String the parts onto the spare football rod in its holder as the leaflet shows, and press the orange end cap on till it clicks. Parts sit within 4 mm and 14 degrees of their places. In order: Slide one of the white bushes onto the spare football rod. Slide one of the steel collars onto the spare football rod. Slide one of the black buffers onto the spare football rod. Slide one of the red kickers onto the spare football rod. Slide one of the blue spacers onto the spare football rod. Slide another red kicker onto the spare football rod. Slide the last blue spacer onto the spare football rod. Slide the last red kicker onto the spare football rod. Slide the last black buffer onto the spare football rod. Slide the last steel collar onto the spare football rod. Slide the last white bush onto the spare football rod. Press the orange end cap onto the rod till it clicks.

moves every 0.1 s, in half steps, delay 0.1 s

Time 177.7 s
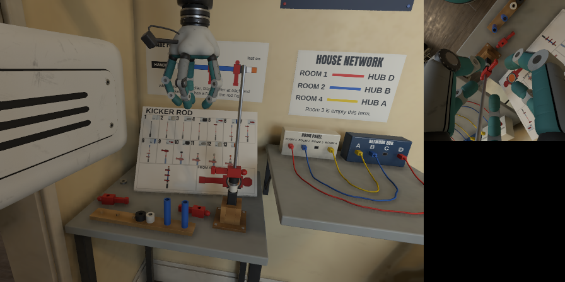C518 R492525383501600501535499594051t500467646i532490646m519527646r480528647l470490646e467391316

R470602496500508502500
R470602496500506502500
R467602495500504500500
R467600495502504500500
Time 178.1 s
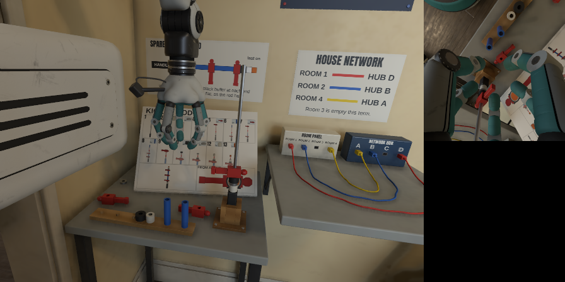C518 R485549383500600500540500592050t500467646i532490646m519526646r481527647l470490646e469402332

R470594496502504502500
R476572496
R484548495
R494522494
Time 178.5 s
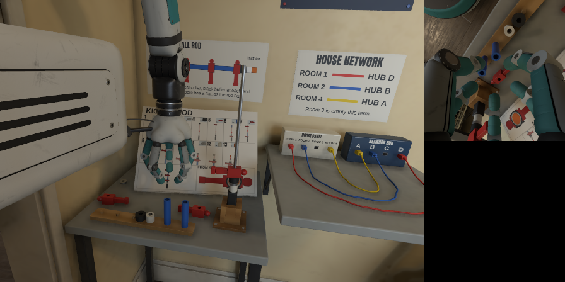C518 R478568382500600500542500591050t500467646i532490646m519526646r481527647l470490646e469412344

hold
R500498498
hold
hold
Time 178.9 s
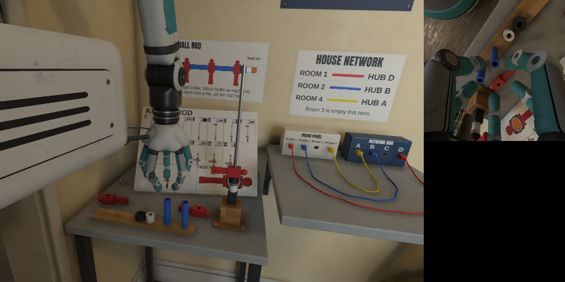C518 R477570382500600500542500591050t500467646i532490646m519526646r481527647l470490646e469413344

hold
R502520500t500502500i498501500m498497500r502497500l502501500
R502542500t500504500i494502500m497496500r503496500l504502500
R502560500i491503500
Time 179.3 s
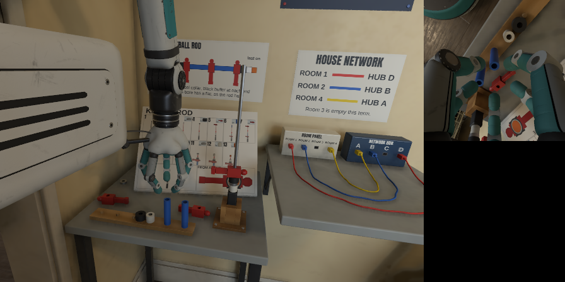C518 R477575382500600500542500591046t500469646i530491646m518524647r482525647l471490646e470417347

R502566498t500504500i496501500m497496500r503496500l504501500
R502560496t500504500i496501500m497496500r503496500l504501500
R502546498t500504500m498497500l504501500
R500534498t500499500i499500500m500499500r501499500l500501500
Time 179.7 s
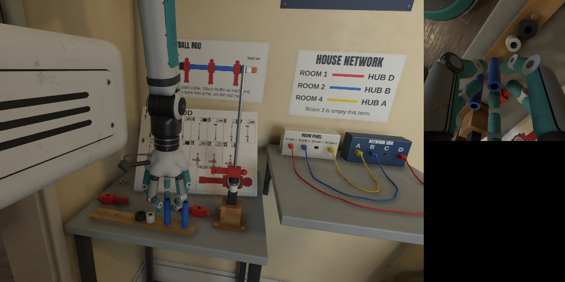C518 R478588382500600500542500591035t500474646i524492646m515520647r485521647l475492646e472427354

R500526498t500503499i494502498m496495498r504495498l505502498
R502514498t500501500i499500500m500499500r501499500l501500500
Ri498501499m498498499r502497499l502500499
Rt500505498i493502497m495493496r505493496l508502497
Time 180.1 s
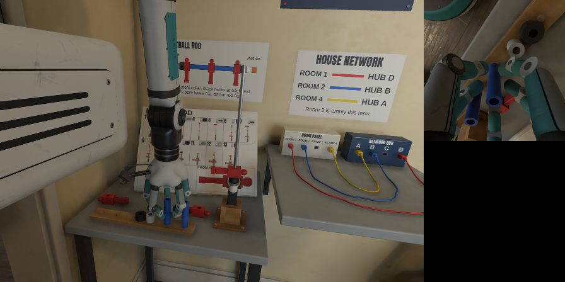C518 R478592382500600500542500591030t500475646i522493645m513518646r487518646l478493645e472431356

Rt500500501i501500501m501502501r499501501l499500501
Rt500501500i500500501m500499500r500499500l500500501
R500498498t500498501i503499502m502503502r498503502l496499502
Rt500503500i498500501m499498501r501498501l501501501
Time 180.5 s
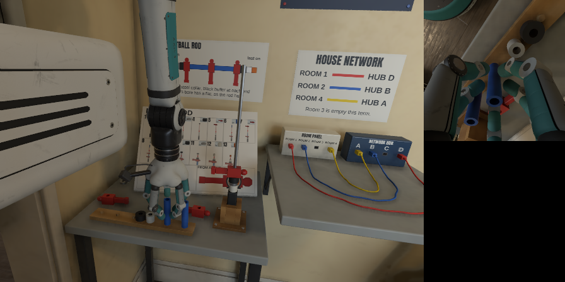C518 R478592382500600500542500591028t500476646i521493646m512517646r488517646l478493646e472431356

Rt500504501i497501501m498498501r502498501l503501501
Ri496501501m498497501r502497501
Rt500504500i495502500m497496500r503496500l505501500
Rt500505500i494502500m497496500r503496500l505502500
Rt500505500i494502500m497496500r503495500l505502500
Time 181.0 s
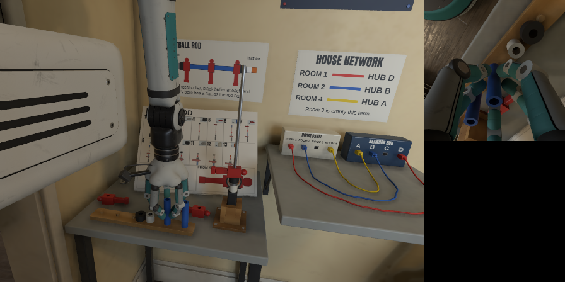C518 R478592382500600500542500591019t500481647i517495647m510514647r490514647l482494647e472431356

Rt500505500i494502500m497496500r503495500l505502500
Rt500505500i499500499m497495500r500500499l506502500
Rt500503498i494502496m497496497r504495496l505502497
Rt500507495i488504492m494491493r508490492l511503493
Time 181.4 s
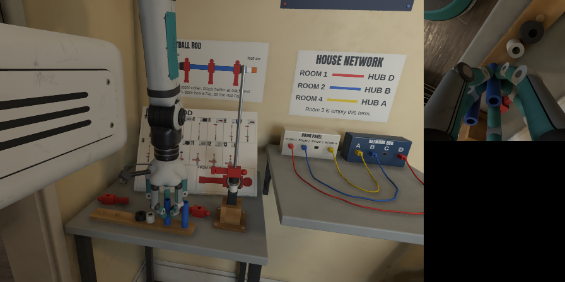C518 R477591382500600500542500591014t500485648i515495648m508511648r491512648l485495648e472430356

Rt500511493i482506489m490487489r511485490l516505489
hold
R502494498r510487491l515504491
R502478498
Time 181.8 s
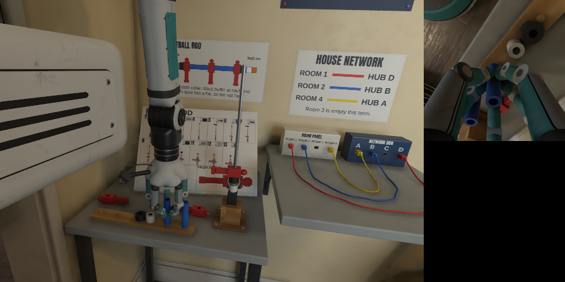C518 R478592382500600500542500591011t500486646i513495647m508510646r491511647l486496647e472430356

R502456498
R506430500
R512412501
R518402503
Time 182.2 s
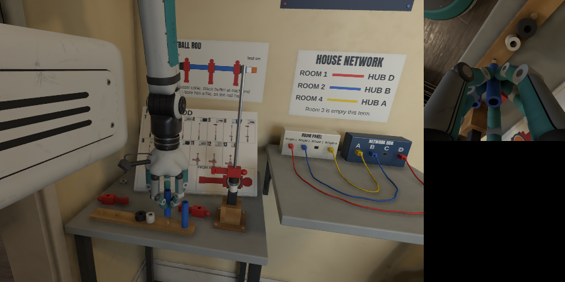C518 R478580383500600501542499591011t500486646i513495647m508510646r491511647l486496647e471419348

R522400502
R526400502
R528400502
R530400502i484506491r511488491l516503491
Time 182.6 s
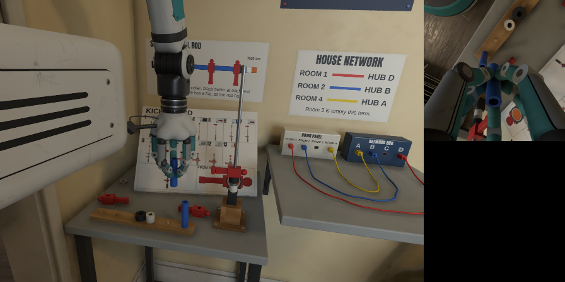C518 R483558384500600501542499591011t500486646i513495647m508510646r491511647l486496647e471404334

R530402500
R532402499
R534402499
R534402499
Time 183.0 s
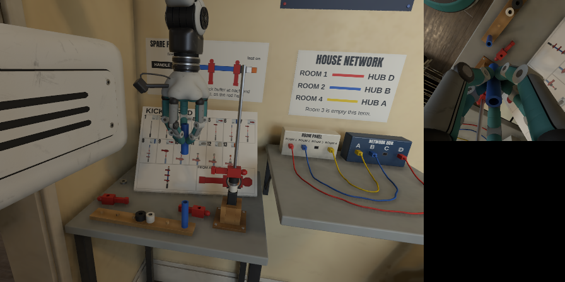C518 R490536384500600501542499591011t500486646i513496647m508510646r492511647l486496647e469393320

R534404499
R536404501
R541404505
R545408507
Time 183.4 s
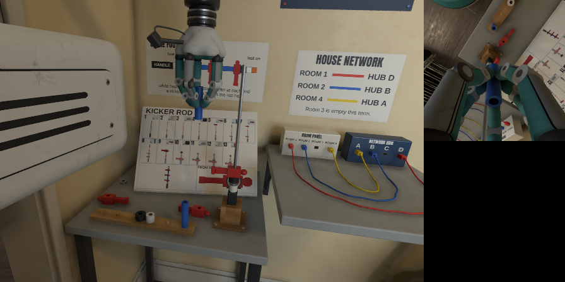C518 R499511385500600501542499591011t500486646i513496647m508510646r492511647l486496647e467388309

R549410510
R551412514
R554414518
R556420522
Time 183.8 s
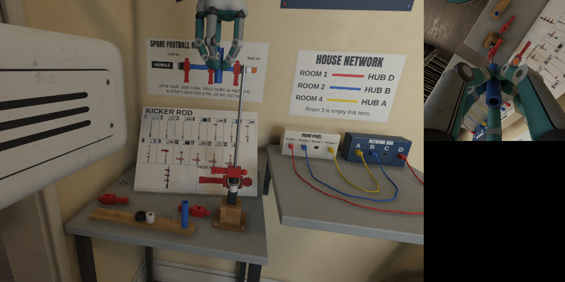C518 R509494387500600501542500591011t500486646i513496647m508510646r492511647l486496647e468387305

R556428522
R546446518
R529464514
R514482505
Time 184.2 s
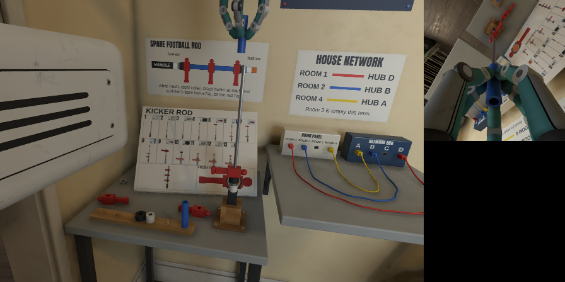C518 R520480392500600500542500591011t500486646i513496647m508510646r492511647l486496647e471389308

hold
R500498498500502498500
R500498498i483505490m490489491r510488491l516502490
R500498498500500500500
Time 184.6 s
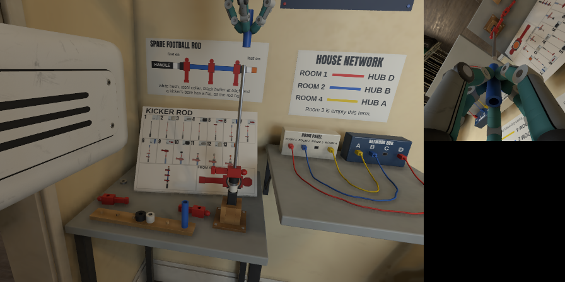C518 R521479393500600500543500590011t500486646i513496647m508510646r492511647l486496647e471389308

R500500498
R500514498500500502500
R500528498
R502534498
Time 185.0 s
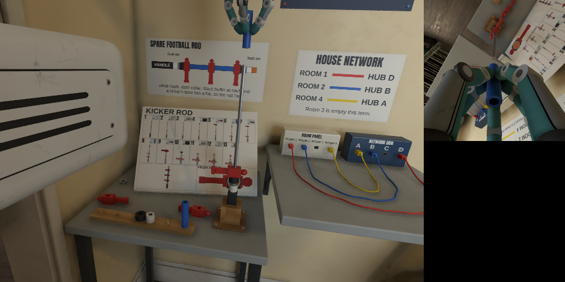C518 R521481393499600500543500590011t500485646i513495647m508510646r492511647l486495646e472389309

R500536498
R500528496502500502500
R500516496
R500510496
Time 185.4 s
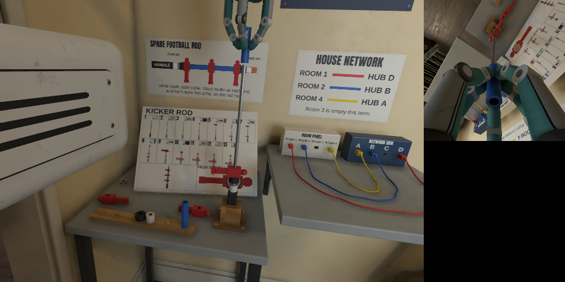C518 R521488393499600501543500590011t500485646i513495647m508510646r492511647l486495646e473390310

R500508498
R502504498
hold
hold
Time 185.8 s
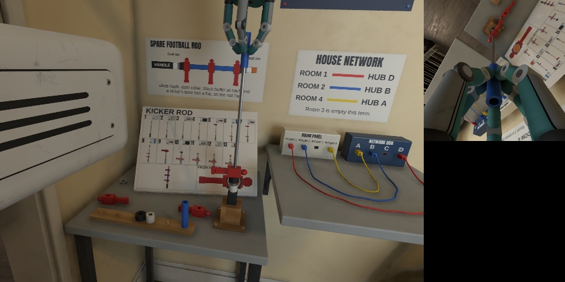C518 R521490393499600501543500590011t500485646i513495647m508510646r492511647l486495646e473390311

R500498498
R500502498
R500518498
R500538498
R500556498
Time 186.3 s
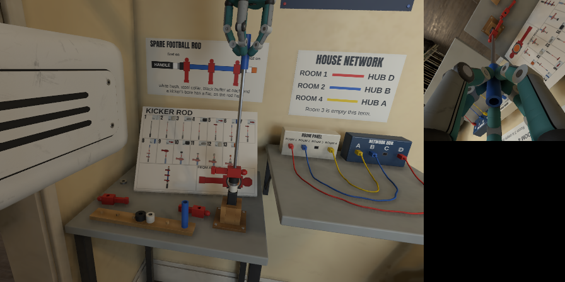C518 R521493393499600501543500590011t500485646i513495647m508510646r492511647l486495646e474391312

R500566496
R500570496
R500568498
R500558498
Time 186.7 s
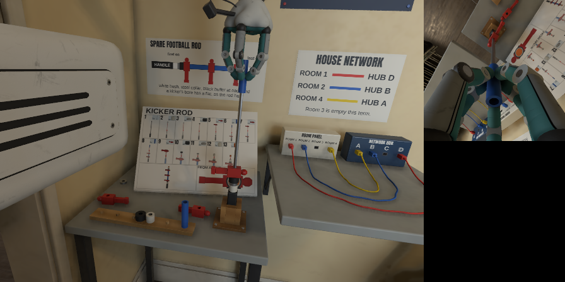C518 R521508393498600500543500590011t500485646i513495647m508510646r492511647l486495646e478394318

R500542496
R500522496
hold
hold
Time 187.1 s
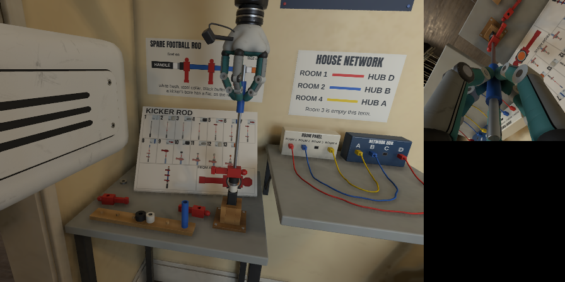C518 R521516393499600501543500590011t500485646i513495647m508510646r492511647l486495646e479396320

hold
R500496498t500506497i491502495m495494496r505494496l508502496
R500494498t500499500i499500500m500499500r500499500l501500500
R500492498i501500500m500501500r500501500l499500500
R502490498m500501500r500501500
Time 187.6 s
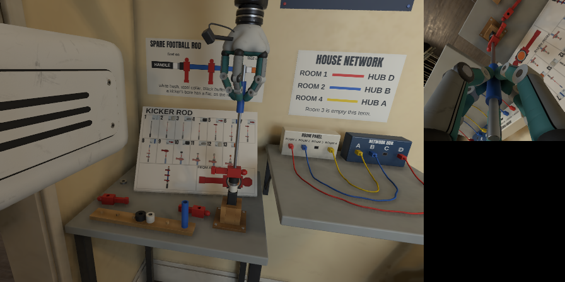C518 R520516393499600501543500590013t500484647i514495648m508511647r491511647l485495647e479396319

R502476498t500500499i501500499m500501499r500501499l500500499
R500456498t500499499m501501499l499499499
R500428498t500495499i505498499m503504499r497504499l496498499
R500410498t500491500i510497499m505508500r494508500l491497500
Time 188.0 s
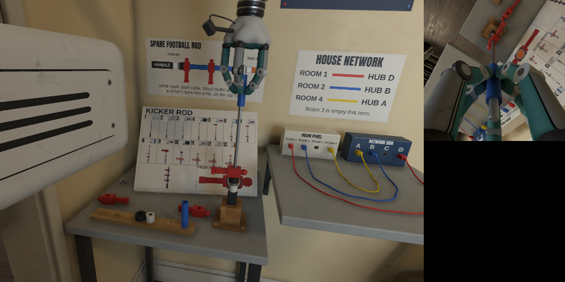C518 R521508393499600501543500590016t500483646i516495647m509512646r490513647l484495646e476393316

R500410496t500490500i511497499m506509500r493509500l490497500
R496424498498498500500t500494501i508498501m505507501r495507501l493498501
R476450504498490500500
R450474508500480500500i501500500r500501500
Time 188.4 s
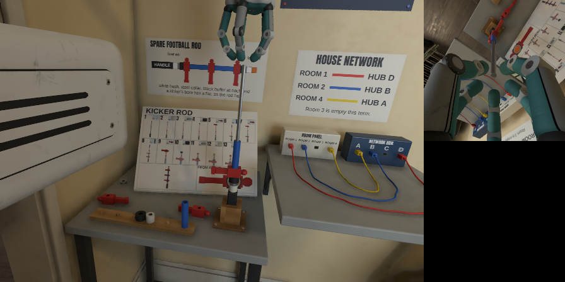C518 R520490393499600501541500591036t500473646i526492646m515521646r484521647l475492646e473390311

R433498509500472502500
R423518510500468502500
R421540512500466502500
R423556510500464502500
